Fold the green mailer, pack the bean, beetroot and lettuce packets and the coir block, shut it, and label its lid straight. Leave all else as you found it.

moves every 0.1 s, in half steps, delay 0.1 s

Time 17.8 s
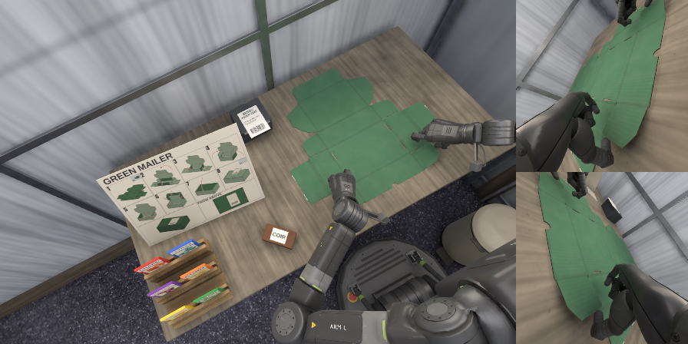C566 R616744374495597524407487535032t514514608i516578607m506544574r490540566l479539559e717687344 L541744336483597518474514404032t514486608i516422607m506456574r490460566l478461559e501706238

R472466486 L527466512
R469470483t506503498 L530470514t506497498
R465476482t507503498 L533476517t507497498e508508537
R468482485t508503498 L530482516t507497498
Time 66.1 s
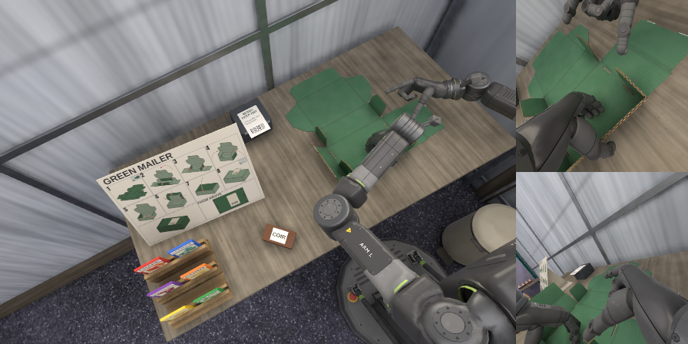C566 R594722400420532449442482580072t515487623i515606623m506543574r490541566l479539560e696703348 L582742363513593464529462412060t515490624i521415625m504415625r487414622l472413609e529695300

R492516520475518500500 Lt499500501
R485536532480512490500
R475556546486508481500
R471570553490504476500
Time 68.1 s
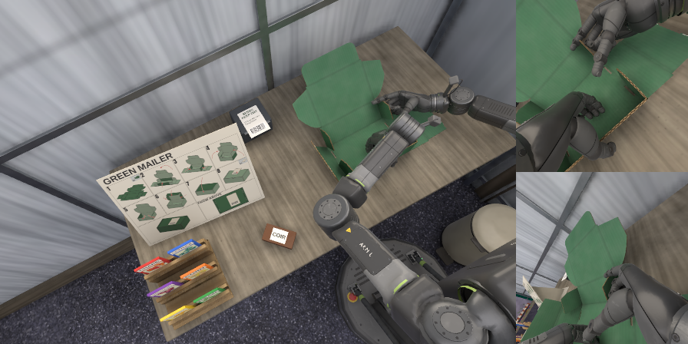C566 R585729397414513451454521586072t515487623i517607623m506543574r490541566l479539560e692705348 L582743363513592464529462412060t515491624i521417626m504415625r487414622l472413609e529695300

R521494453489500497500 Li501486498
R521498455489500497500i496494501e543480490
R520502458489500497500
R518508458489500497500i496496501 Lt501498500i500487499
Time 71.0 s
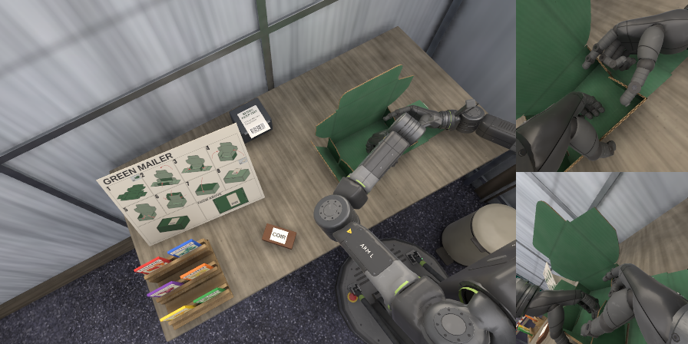C566 R591732383416510448447501585063t520492624i515598625m506543574r490541566l479539560e699714335 L582742363513592464529462412059t516489624i521415626m504415625r487414622l472413609e529695300

Rt482502498i499498500 Lt500501501
Rt481502498
Rt481501498 Lt500501500i500487498
Ri499500500
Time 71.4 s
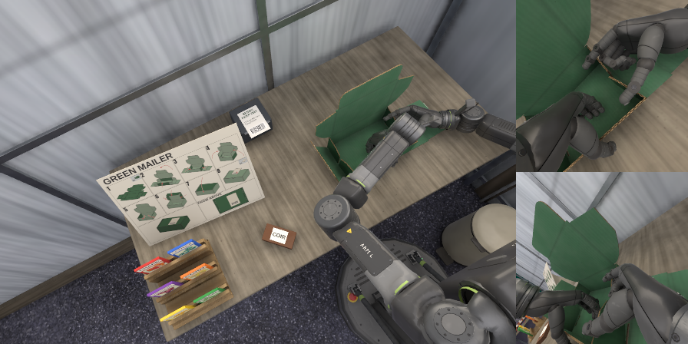C566 R591732383415510448447501585061t518494624i515596626m506543574r490541566l479539560e699714335 L582742363513592464529462412060t515491625i521416626m504415625r487414622l472413609e529695300

R499516496t481501497 Lt499501500
Ri499499500
hold
Rt482501498
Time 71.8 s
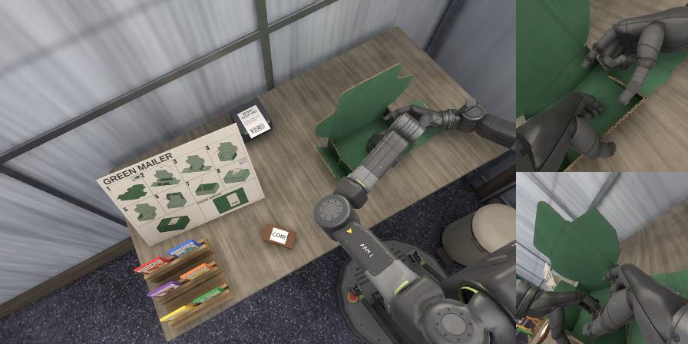C566 R591732383415510448447501585061t517494624i515597626m506543574r490541566l479539560e699714336 L582743363513592464529462412061t515492625i521415625m504415625r487414622l472413609e529695300

Rt482501498 Lt500499500
Ri499498501
Rt484501498 L495510497
L497492497i501488500
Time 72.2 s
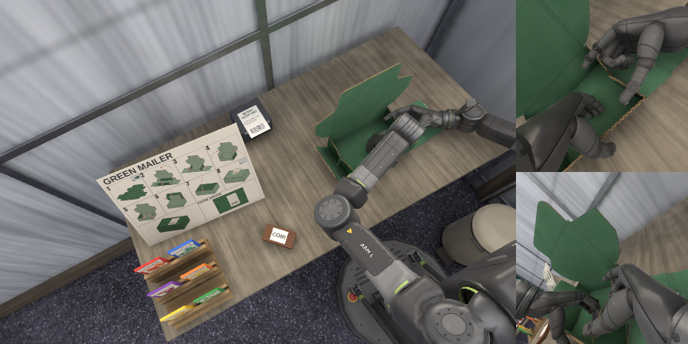C566 R591732383415510448447501585061t517494624i515597626m506543574r490541566l479539560e699714336 L582743363513592464529462412061t515491625i521415625m504415625r487414622l472413609e529695300

L497470497
Rt484500498 L497442497
Ri499500499 L502422493i500507501e493462517
Ri498501499 L505408488i499511501e488446521
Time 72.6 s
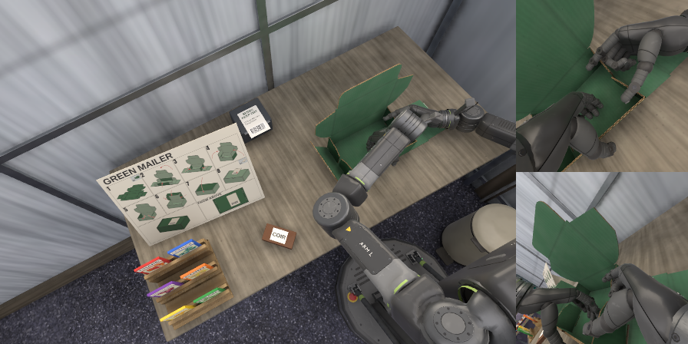C566 R591732384416510448447502585060t518494624i516595627m506543574r490541566l479539560e699714336 L581737362513592462529460413067t515491625i522404625m504415625r487414622l472413609e528692301

Ri498502499 L504402486i499510500e479422521
Ri498502499 L495412485503504501500e470418512
L483426487508510499500e463438497
L464452486515516500500
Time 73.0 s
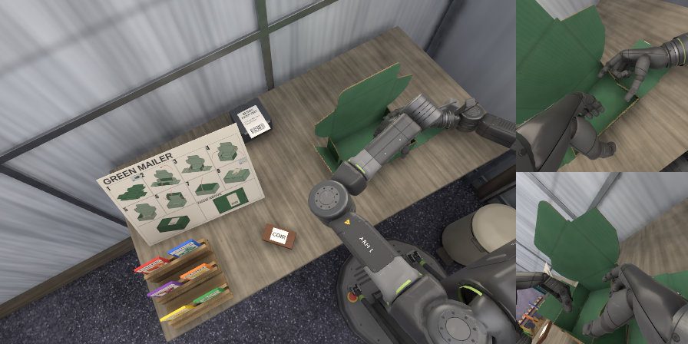C566 R591732384416510447447501585061t518494624i516597626m506543574r490541566l479539560e699714336 L582718360512592463529461412061t515491625i521415625m504415625r487414622l472413609e524678305

Ri498500500 L451470486519522500500
Ri498499500 L443480487521524502500
L443484487524526503500
Rt485500498i498499500 L443486487526526502500e445516440
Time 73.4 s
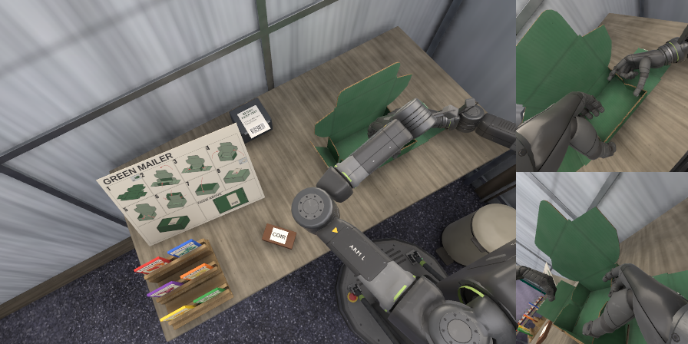C566 R591732384416510447447501585061t518494624i516597626m506543574r490541566l479539560e699714336 L573710357507596474516473405061t515491625i521415625m504415625r487414622l472413609e513675298

Ri498499500 L443486487525526500500
L441486485523526501500
Ri498498500 L441484485523526501500
L441486487525526500500
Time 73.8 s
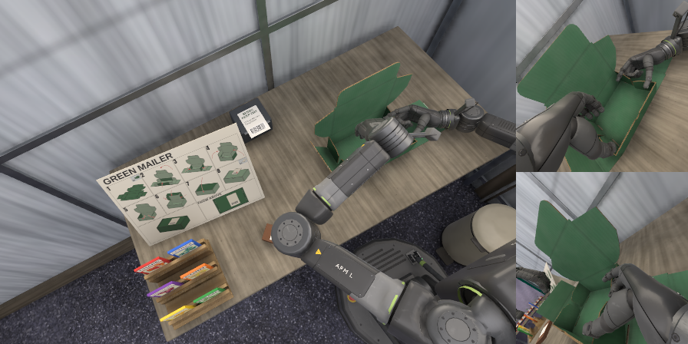C566 R591732384416510448447501585061t518494624i516596626m506543574r490541566l479539560e699714336 L561707355503600491497491400061t515491625i521415625m504415625r487414622l472413609e502677284

Rm500501500 L443488487525524500500
Ri498498501 L463492491515516501500
Rt486500499i498497501 L484496497
Ri498498501
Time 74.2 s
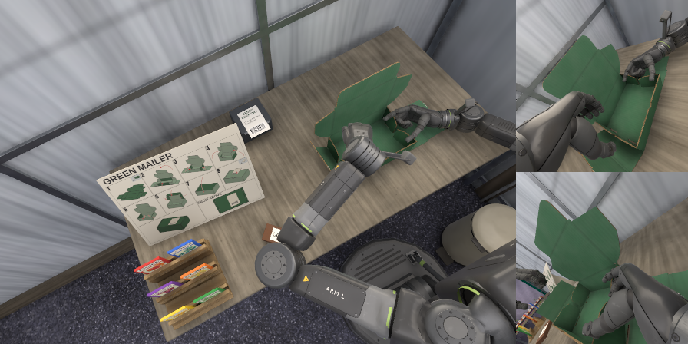C566 R591732383416511448447501585061t518494623i515595626m506544574r490541566l479539560e699714336 L550705353501600507480507402061t515491625i521415625m504415625r487414622l472413609e493678269

Ri498498500m500499500
Ri498500500
Ri498501499
Ri498503499
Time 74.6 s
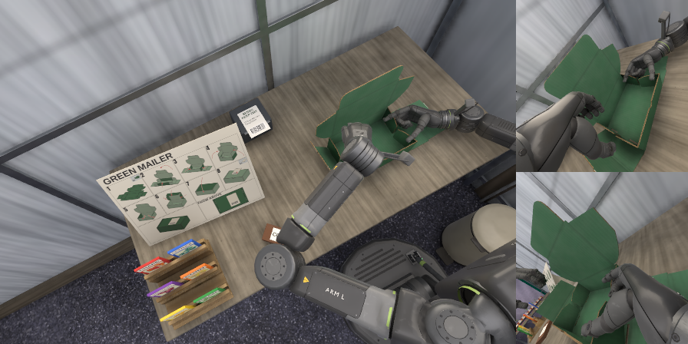C566 R591732384416510448447501585061t520492624i515594627m506544574r490541566l479539560e699714335 L550705353501600507481507402061t515491625i521415625m504415625r487414622l472413609e493678269

Rt484502499i499503499 L501502504
hold
Rt484502498i499503499
Rt483502498
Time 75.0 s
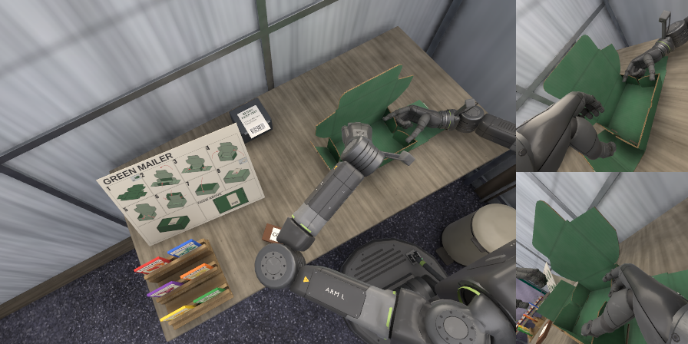C566 R591732383416511448447501585062t519493624i515597626m506543574r490541566l479539560e699714335 L551705354501600507481507402061t515491625i521415625m504415625r487414622l472413609e494678270

Ri498502499 L498500501
Rt484501499
hold
hold
